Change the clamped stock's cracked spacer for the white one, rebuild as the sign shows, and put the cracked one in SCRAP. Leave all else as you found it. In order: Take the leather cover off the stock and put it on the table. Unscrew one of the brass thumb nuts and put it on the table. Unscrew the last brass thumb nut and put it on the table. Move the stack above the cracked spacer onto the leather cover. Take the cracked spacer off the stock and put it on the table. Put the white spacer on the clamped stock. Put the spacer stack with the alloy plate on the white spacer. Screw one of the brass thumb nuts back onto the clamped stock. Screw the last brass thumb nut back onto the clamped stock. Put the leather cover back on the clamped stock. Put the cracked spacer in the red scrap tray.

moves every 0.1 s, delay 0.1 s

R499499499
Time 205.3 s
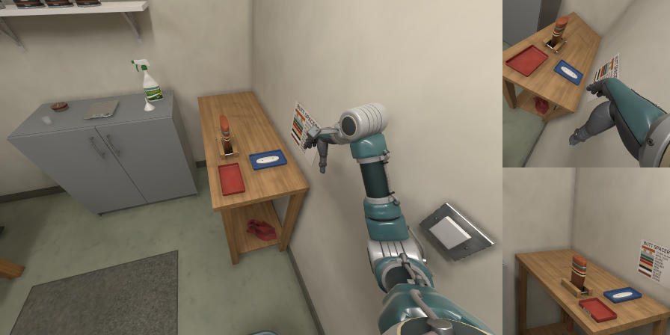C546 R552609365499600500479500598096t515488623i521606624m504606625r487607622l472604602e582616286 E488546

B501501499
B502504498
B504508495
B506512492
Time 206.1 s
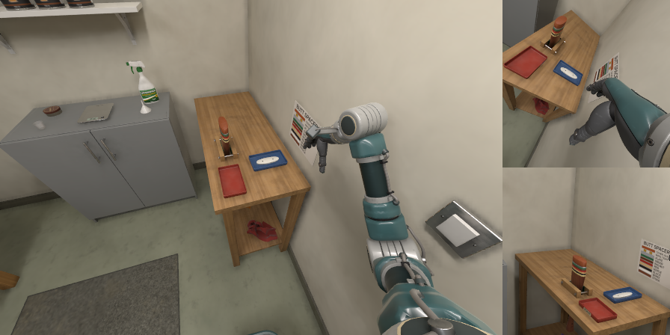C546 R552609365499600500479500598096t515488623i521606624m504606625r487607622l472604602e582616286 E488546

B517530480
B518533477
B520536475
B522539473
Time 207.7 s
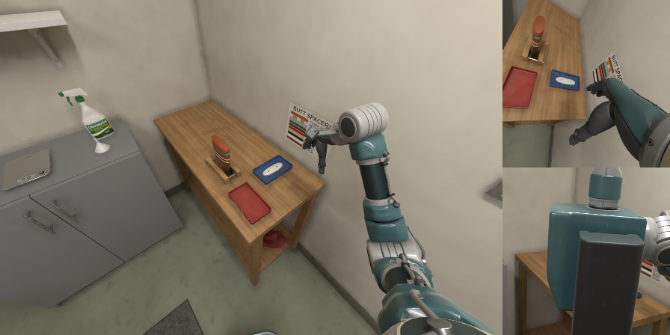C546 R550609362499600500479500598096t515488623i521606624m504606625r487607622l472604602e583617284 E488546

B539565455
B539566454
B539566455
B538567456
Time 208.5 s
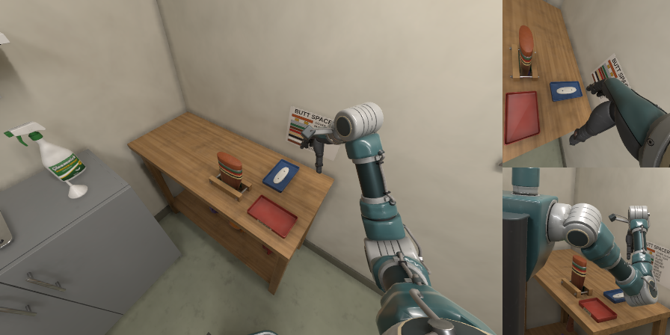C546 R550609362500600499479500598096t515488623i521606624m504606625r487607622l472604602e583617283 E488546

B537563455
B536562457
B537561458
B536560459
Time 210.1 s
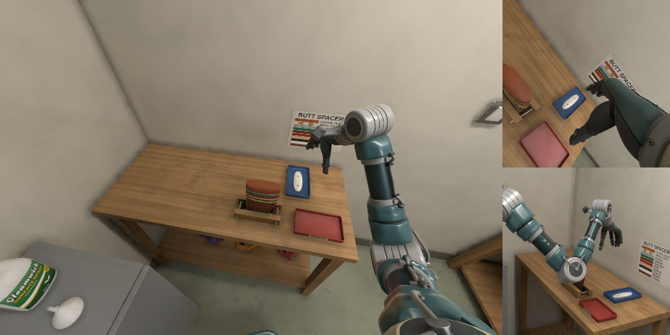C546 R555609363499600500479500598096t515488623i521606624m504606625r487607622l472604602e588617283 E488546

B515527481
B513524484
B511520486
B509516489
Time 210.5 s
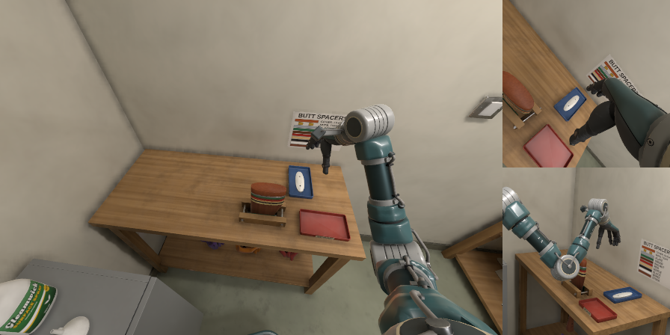C546 R555609363499600500479500598096t515488623i521606624m504606625r487607622l472604602e587617283 E488546

B507513491
B505509494
B502505497
hold
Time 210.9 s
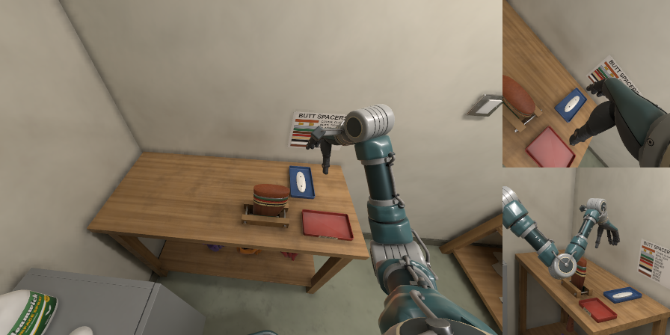C546 R555609363499600500479500598096t515488623i521606624m504606625r487607622l472604602e587617283 E488546

hold
hold
hold
hold
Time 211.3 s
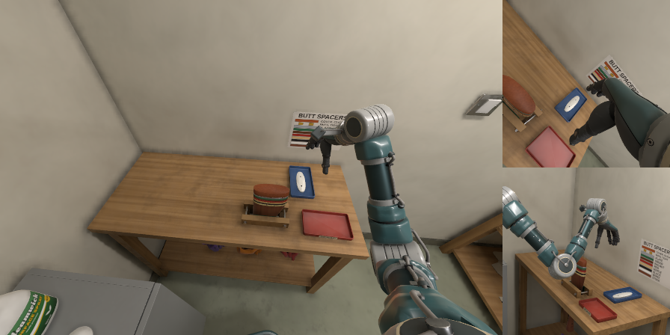C546 R555609363499600500479500598096t515488623i521606624m504606625r487607622l472604602e586617283 E488546

hold
hold
R502500498e497501508
Re497502510
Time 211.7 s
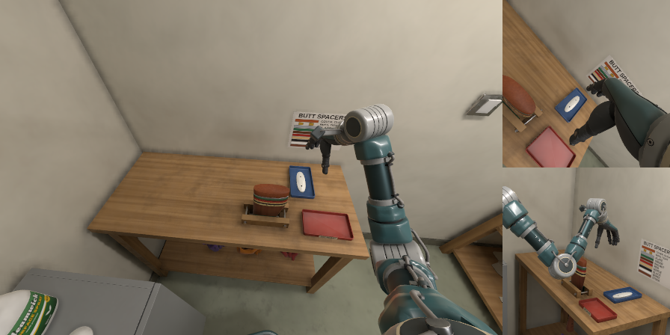C546 R555608363499600500479500598096t515488623i521606624m504606625r487607622l472604602e586616283 E488546

Re496503511
Re496503512
R501500499e496505513
Re496506514
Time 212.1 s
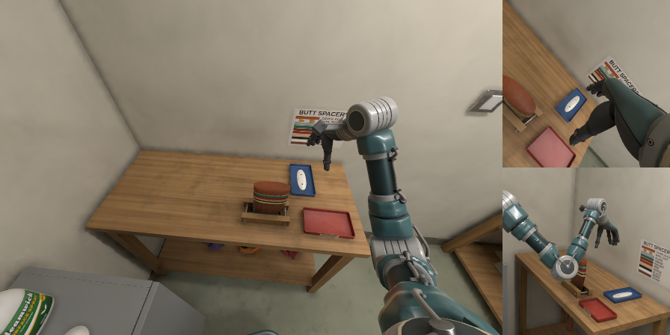C546 R555604363499600500479500598096t515488623i521606624m504606625r487607622l472604602e586614285 E488546

Re496506515
Re496507515
Re496507516
Re495507516
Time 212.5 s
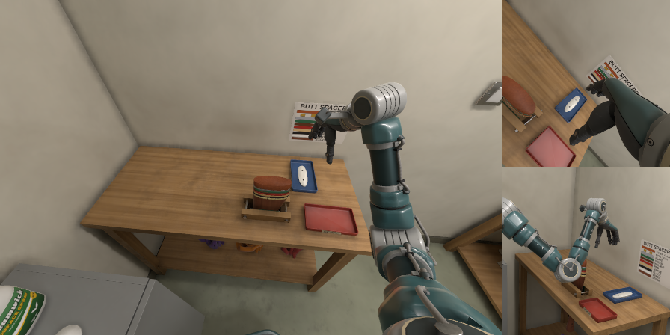C546 R555596363499600500479500598096t515488623i521606624m504606625r487607622l472604602e586610289 E488546

Re495507516
Re495507516
Re495507516
Re495506515
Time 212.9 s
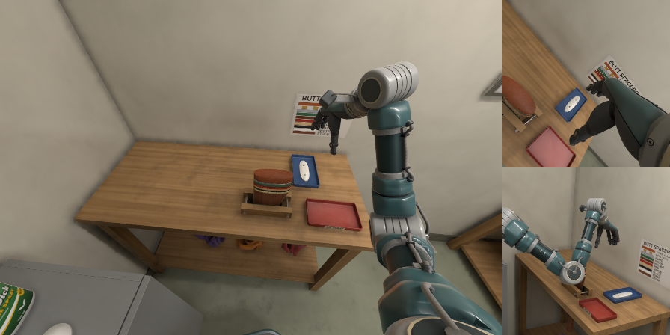C546 R555587363500600500479500598096t515488623i521606624m504606625r487607622l472604602e585604295 E488546

Re495506514
Re497504513
Re502502511
Re506500509
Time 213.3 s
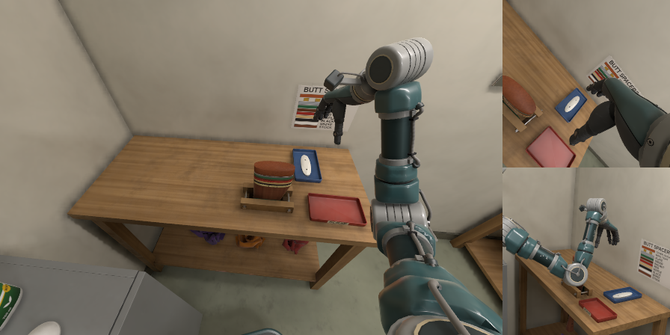C546 R555578363500600500479500598096t515488623i521606624m504606625r487607622l472604602e585598300 E488546

Re506499508
Re505500508
Re503500508
R501501498e501500506
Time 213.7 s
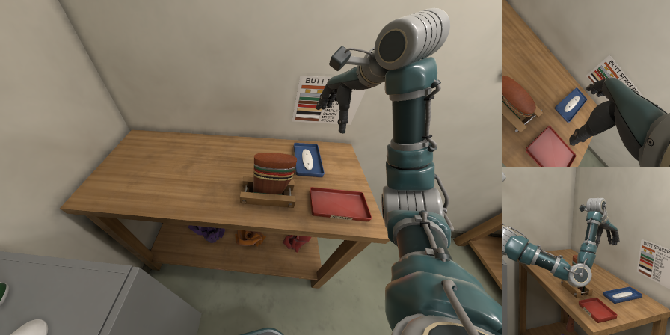C546 R555568363500600500479500598096t515488623i521606624m504606625r487607622l472604602e589588303 E488546

Re500500505
R501501499e500500504
Re499501504
hold
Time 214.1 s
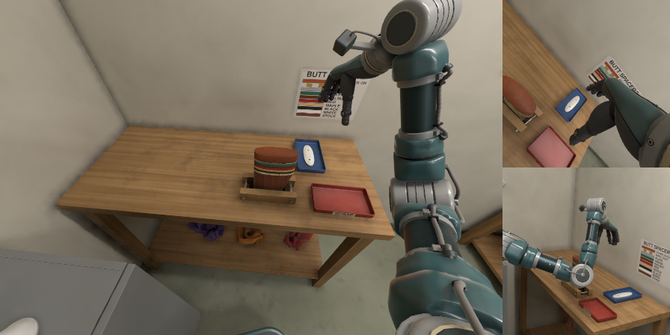C546 R555565363500600500479500598096t515488623i521606624m504606625r487607622l472604602e590585303 E488546

hold
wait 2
E498501
E488504
E477509
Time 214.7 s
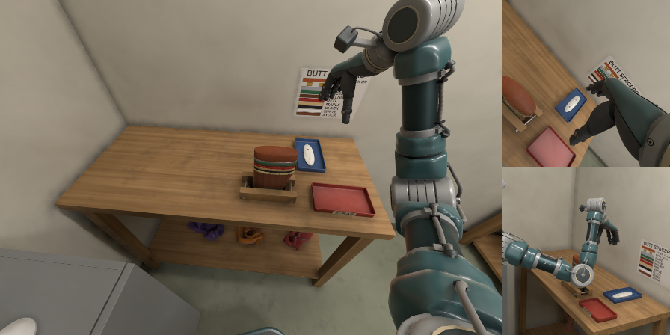C546 R554564363500600500479500598096t515488623i521606624m504606625r487607622l472604602e591584304 E488546

E474510
hold
hold
hold
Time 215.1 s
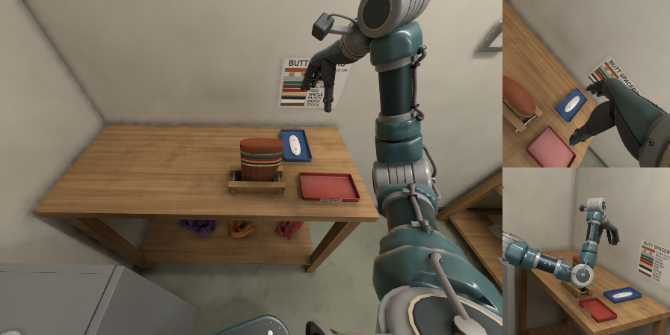C548 R542563368500600500470500595096t515488623i521606624m504606625r487607622l472604602e583583312 E483548

hold
hold
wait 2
R493502493500501500500t500505501i500495501m500495500r500495500l500497502
R483503486500503500500t500510501i500490501m500489500r500489500l500492504
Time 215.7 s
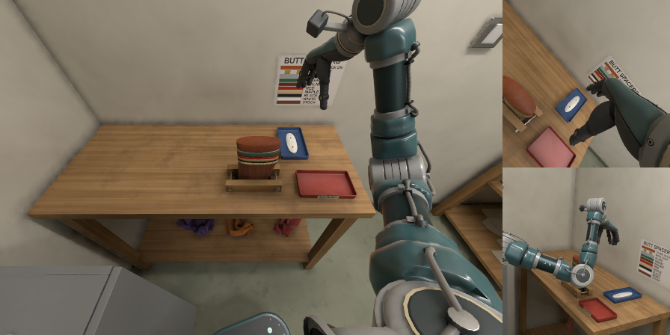C548 R540563368500600500469500595096t515488623i521606624m504606625r487607622l472604602e582583313 E482548

R472504479501506500500t500511501i500488501m500488500r500488500l500491504
R465504475501507500500t500513500i500488500m500488500r500488500l501492504
R462505473500508500500t500512500i500489500m500488500r500488500l501494503
R462505472500508501500t500508500i500495500m500493500r500494500l500492503
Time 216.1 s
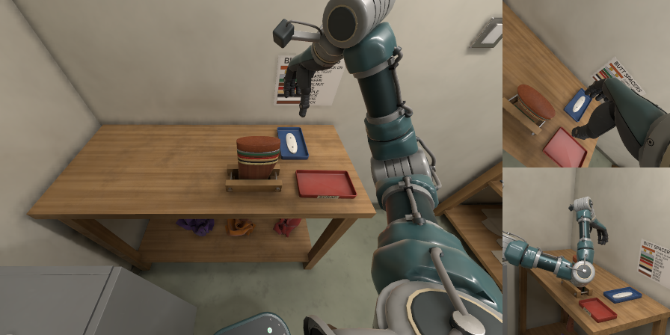C548 R527565359500600500477500597073t515503624i521590626m504592625r488592622l472595607e584580313 E482548

R462505472500508501500t501516500i500492500m500495500r500494500l500491502
R464507474500507501500t500502500i500498500r500498500l500499500e490472511
R472514480500505501500t500508500i500496500m500497500r500496500l500499499e493478507
R482522486500504501500t499497500i500499500m500497500r500498500l499501499e497489503
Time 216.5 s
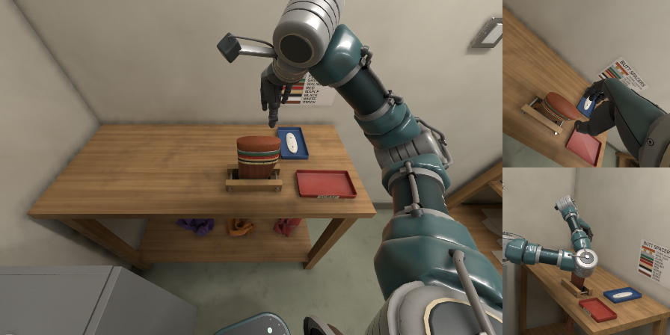C548 R510569347500600500489500599056t515513625i521583626m504585625r488584622l473584611e583567317 E482548

R492524493l500497500e502494499
R498522497l499503498e506497497
R501513499l499505498e504497498
R502505499t500499500l499506498e498501501
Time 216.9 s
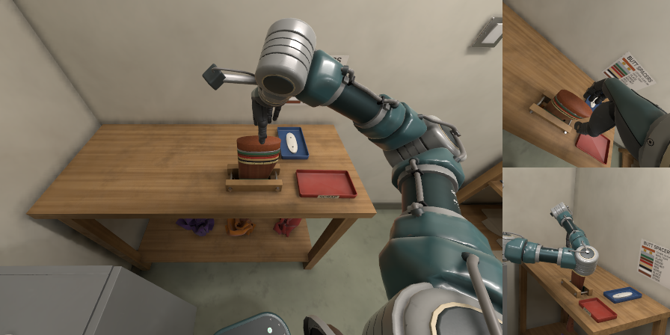C548 R507577345500600500491500600055t515512625i521582626m504583625r488583622l474580611e586565315 E482548

Rl499504498
Rl499504498
Rl499504498
Rl499504498
R502501499l499503498
R503501498l499503498
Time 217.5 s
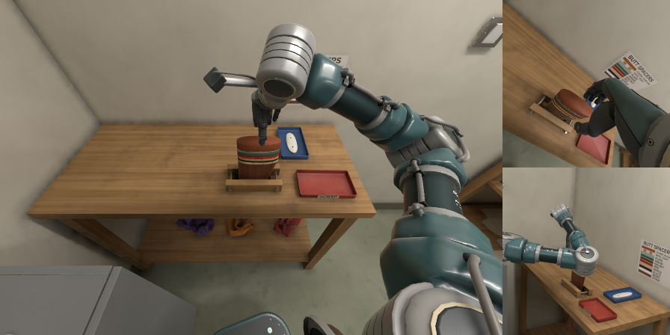C548 R507577345500600500491500600056t515512625i521582626m504582625r488583622l474582611e587565315 E482548

Rl499503498
Rl499504498
Rl499504498
Rl499504498
R501506505l499504498e496498502
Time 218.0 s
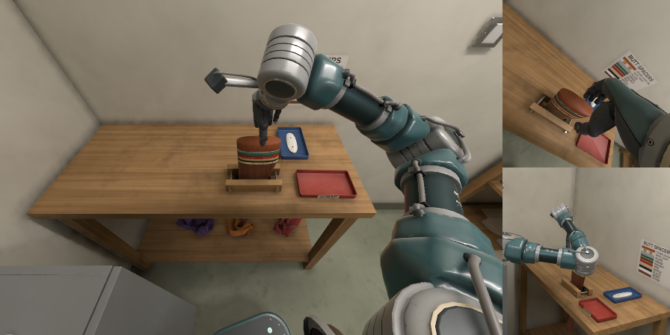C548 R508577345500600500491500600056t515512625i521582626m504582625r488583622l474581611e587565314 E482548

R501516515l499504498e500499500
R501524521500500500500l499503498e499504500
R501527520l499503498e499509500
R501528513l499503498
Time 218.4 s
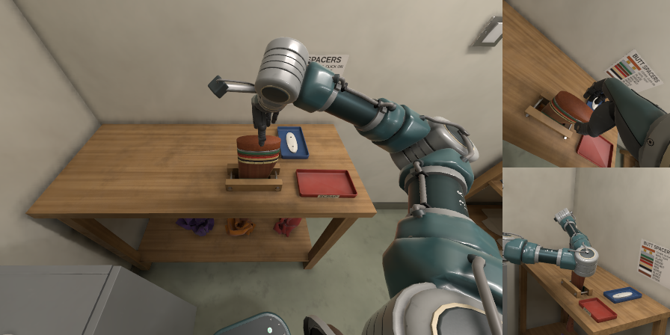C548 R507584352500600500491500600056t515512625i521582626m504582625r488583622l473582611e589564313 E482548

R502529505l499504498
R502523500l499504498
R501511499l499504498
Rl499503498
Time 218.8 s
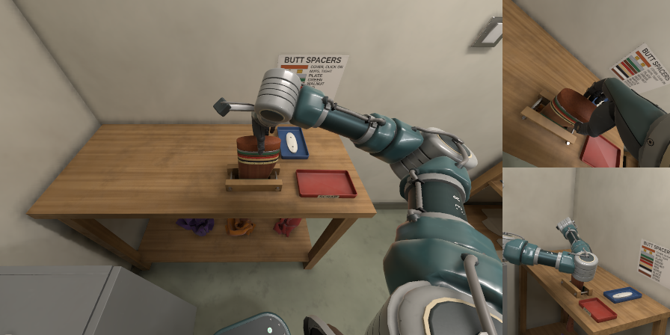C548 R508595354500600500491500600056t515512625i521582626m504582625r488583622l473582611e590569312 E482548

Rl499503498
Rl499503498
Rt500505500i500495500m500495500r500495500l499505498
R502501499l499505498
Rt500505500i500495500m500495500r500495500
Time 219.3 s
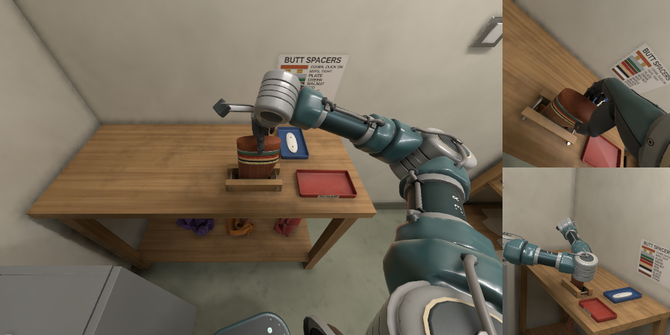C548 R507595354500600500491500600054t515512625i521581626m504581625r488582622l473581611e590569312 E482548

Rt500504500i500494500m500495500r500495500l499504498
Rt500504500m500495500r500495500
Rt500504500i500494500m500495500r500495500l499507498
Rt500505500i500499500m500495500r500495500l499508498
